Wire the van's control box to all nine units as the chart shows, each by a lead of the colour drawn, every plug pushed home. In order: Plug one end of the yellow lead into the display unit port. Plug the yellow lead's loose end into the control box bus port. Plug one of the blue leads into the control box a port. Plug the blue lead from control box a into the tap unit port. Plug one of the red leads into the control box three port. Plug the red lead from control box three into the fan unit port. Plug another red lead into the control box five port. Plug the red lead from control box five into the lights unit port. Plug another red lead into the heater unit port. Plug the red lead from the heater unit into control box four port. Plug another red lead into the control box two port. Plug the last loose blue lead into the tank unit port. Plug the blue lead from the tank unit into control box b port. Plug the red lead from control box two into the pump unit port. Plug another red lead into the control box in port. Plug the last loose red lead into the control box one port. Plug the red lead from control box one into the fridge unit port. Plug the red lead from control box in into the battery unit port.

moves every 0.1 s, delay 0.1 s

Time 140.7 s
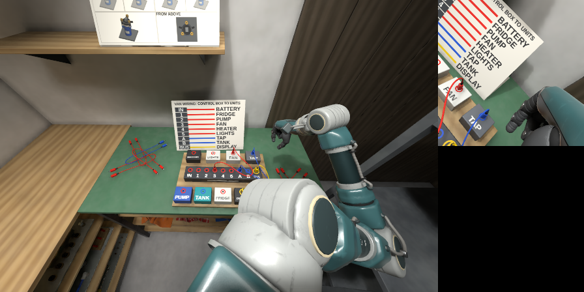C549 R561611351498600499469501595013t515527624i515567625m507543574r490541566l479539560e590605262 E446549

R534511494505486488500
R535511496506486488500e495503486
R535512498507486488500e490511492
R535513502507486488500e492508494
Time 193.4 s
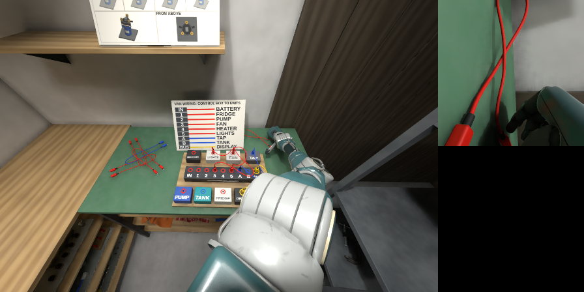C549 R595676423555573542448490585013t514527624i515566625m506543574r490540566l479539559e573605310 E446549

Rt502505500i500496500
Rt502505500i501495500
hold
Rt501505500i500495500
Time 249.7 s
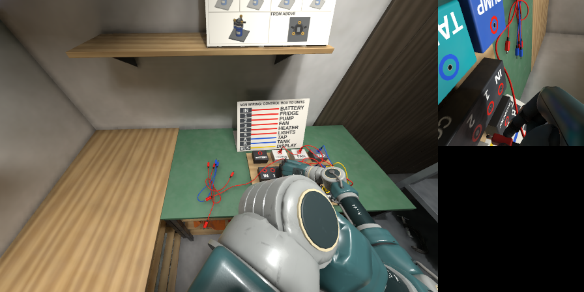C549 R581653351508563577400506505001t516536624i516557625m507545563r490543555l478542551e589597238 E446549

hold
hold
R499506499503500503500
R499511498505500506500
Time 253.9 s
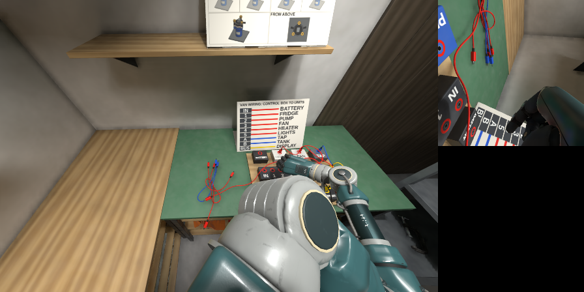C549 R571636346501561579400495506013t514527624i515567625m507544569r490540562l478540556e582600229 E446549

R451502516499499499500m500500502r500500502e504507517
R451509516m500500502r500500502l501500502
R452513516500500499500m500500502r500500502
R453517515500500499500m500500502
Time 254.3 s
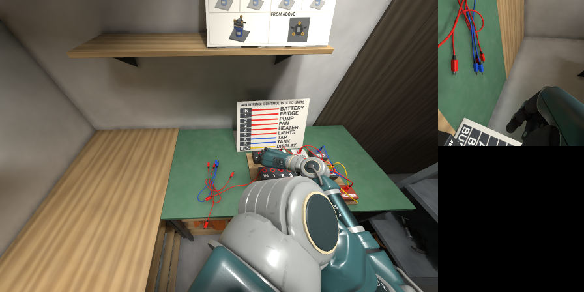C549 R551636353502562578400496505013t514527624i515567625m506543571r490540565l478539558e583604236 E446549

R454519514499500499500m500500502e497516527
R454521514
R455522515499499499500e483525527
R455523515e486521529
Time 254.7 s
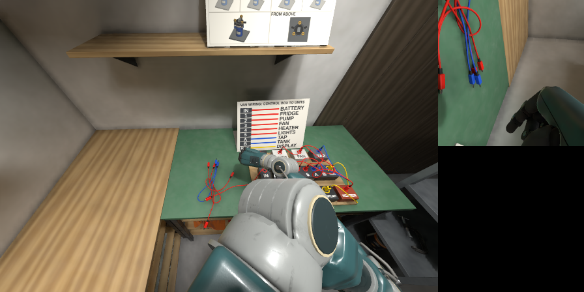C549 R531644359503563577400498506013t514527624i515567625m506543574r490540566l479539560e581612246 E446549

R457524514499500499500e482521527
R458525513499500499500e473525523
R458526513499499499500
R459529513
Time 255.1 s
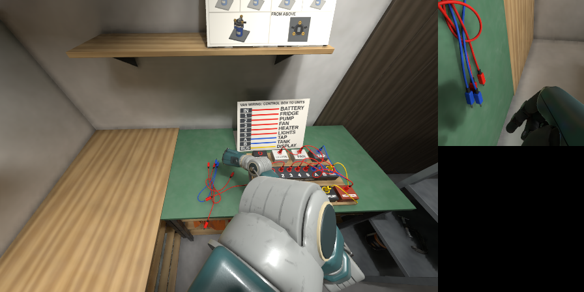C549 R513655366503564577400499505013t514527624i515567625m506543574r490540566l479539560e571623257 E446549

R462529512e471517519
R473523508e483509515
R486515504500500500500e491504509
R494508500e497502504
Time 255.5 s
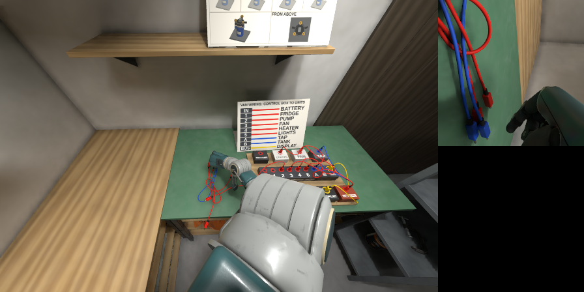C549 R498667371503565576400500505013t514527624i515567625m506543574r490540566l479539560e559631264 E446549

hold
hold
hold
hold
hold
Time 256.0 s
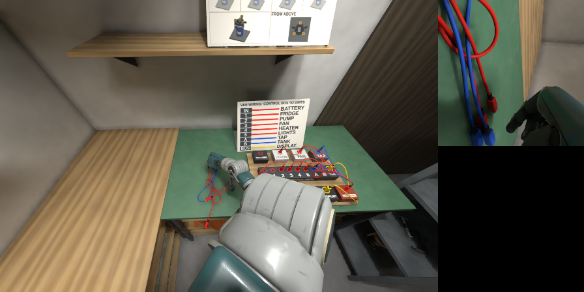C549 R496669371503565576400500505013t514527624i515567625m506543574r490540566l479539560e558631265 E446549

R501500499
hold
hold
hold
R499504495500501500500
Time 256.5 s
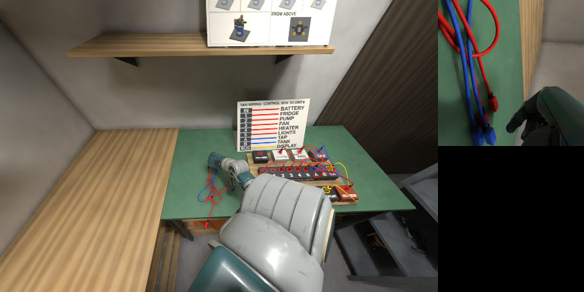C549 R496669371503565576400500505013t514527624i515567625m506543574r490540566l479539560e558631265 E446549

R498508491500502499500
R498510493501502499500
R499510497
hold
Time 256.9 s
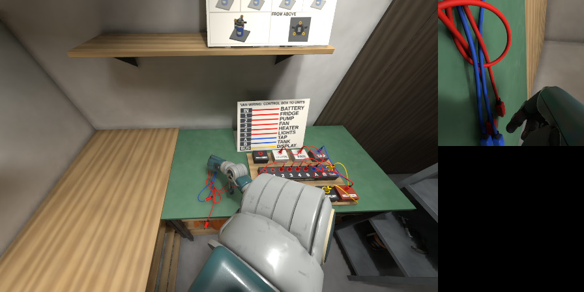C549 R496672369506564576400501507013t514527624i515567625m506543574r490540566l479539560e556632262 E446549

R500502500
hold
hold
R500499499500500501500t500502500i500497500
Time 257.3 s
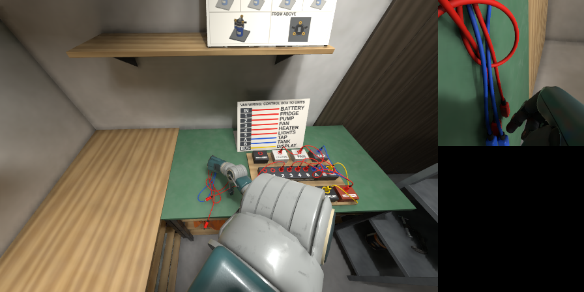C549 R496674369506564576400500507013t514527624i515567625m506543574r490540566l479539560e556632261 E446549

Rt501504500i501495500
hold
Rt500504500i500495500
Rt500503500i500495500
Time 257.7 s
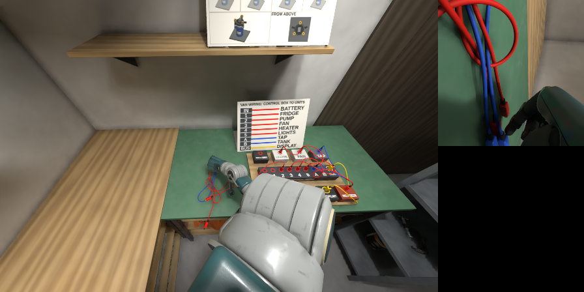C549 R496674369505564576400500507007t515531624i516562625m506543574r490540566l479539560e556632262 E446549

Rt500503500i500495500
Rt500503500i501495500
R499499499t500504500i501495500
R499494499t500505499i501494498
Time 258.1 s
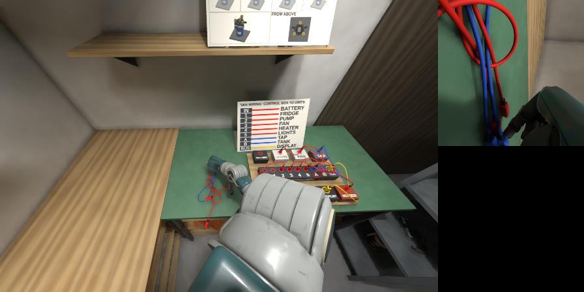C549 R496674369505564576400500507003t515533624i516558626m506543574r490540566l479539560e556632262 E446549

R500487499t502515494i503484493m500500498r500500498l500500498
R500481499t503525489i505476487m500500497r500500497e503499502
R500479499t503527488i505475487m500500497l501500497
R500485500i504475488m500500497r500500497
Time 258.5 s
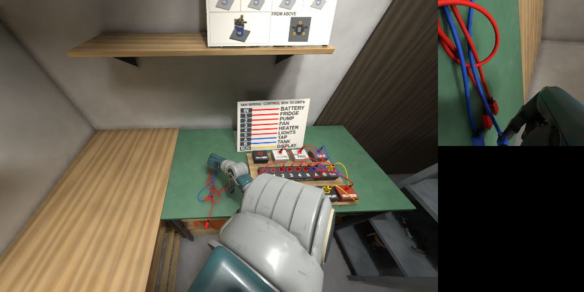C549 R496667369505564576400500507000t515535624i516555625m506543572r490540564l479539558e556632261 E446549

Ri505475488m500500497r500500497l501500498
R499499499m500500497l500500498
Ri505474487m500500497r500500497l500500498
hold
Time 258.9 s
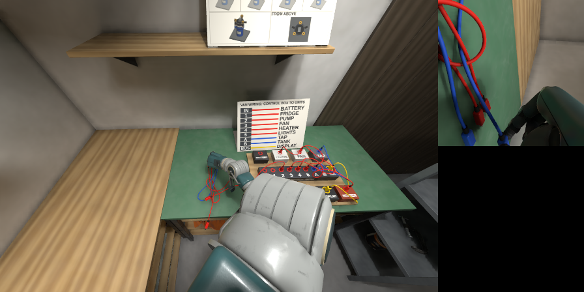C549 R496665369505564576400500507000t515535623i516556625m506544568r490540561l479539555e556632261 E446549

Rt504525489i505474487m500500497r500501497l500501498
hold
R499497508501501502500t504525490i505475488m500500497r499501498l500501498
R497492522503502505500
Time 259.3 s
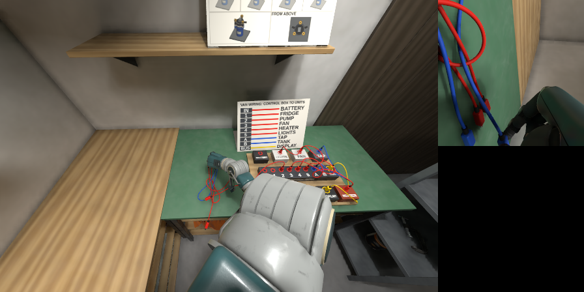C549 R496665370505564576400499507000t515536623i517556625m507544565r490541558l479540553e556632261 E446549

R495487535506503508500
R494482543508505510500t504524490i505476488m500501499r500501499l500501499
R494477544509507512500e488502528
R494473541509509513500e485503524
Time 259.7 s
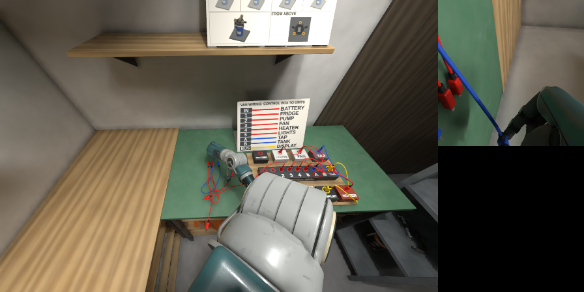C549 R494659386502558582402485513000t515535624i516556625m507544563r490542557l478541552e553633270 E446549

R495471537510509514500
R495470533510508514500
R495468529510507514500
R496467525510505515500
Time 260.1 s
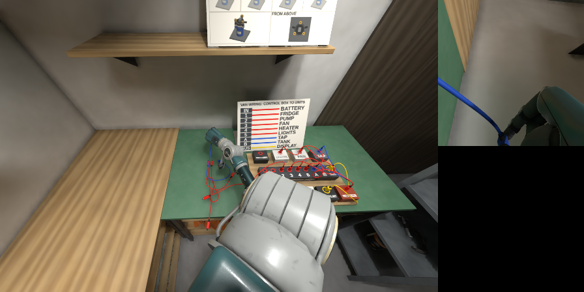C549 R492646403502546589410463521000t515535624i516556625m507545563r490542556l478542551e547634280 E446549

R497465521510504516500t504523490i504477489r500501499
R499463518510503516500
R501462512510503516500
R504461507510503515500e521484520
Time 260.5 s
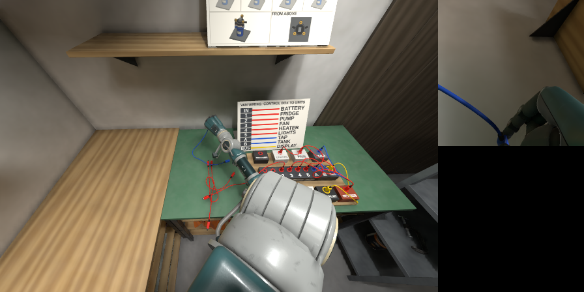C549 R490630412498532595422440519000t515536623i518556625m507545563r490543556l478542551e550631290 E446549

R507460500510502516500e518487512
R511461493509501517500e519489505
R511472491506500512500e515493501
R506487495503500505500t505523491e507496501
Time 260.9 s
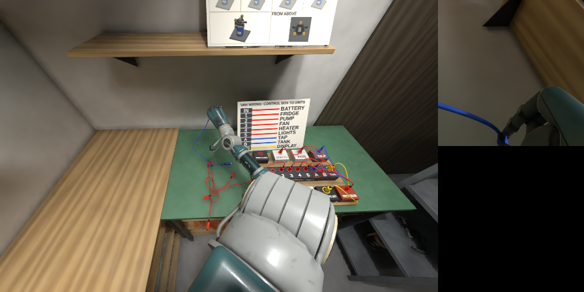C549 R494614413495519598440421512000t515536623i518556625m507545563r490543556l478542551e558626295 E446549

Re502498502
hold
hold
hold
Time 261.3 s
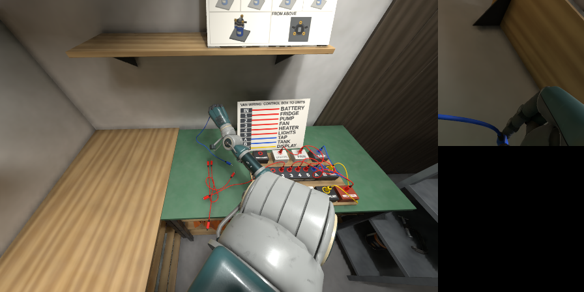C549 R495612412494518598441420511000t515535624i518556625m507545563r490543556l478542551e559625294 E446549

hold
hold
R507494493502501504500
R513489487504501508500t506523491
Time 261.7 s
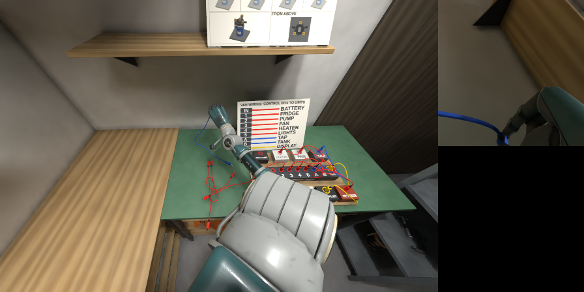C549 R495612412494517598442419511000t515535624i518556625m507545563r490543556l478542551e559625294 E446549

R515487485504500509500
R515487486504500509500
R521488482504500513500
R528489475504500516500
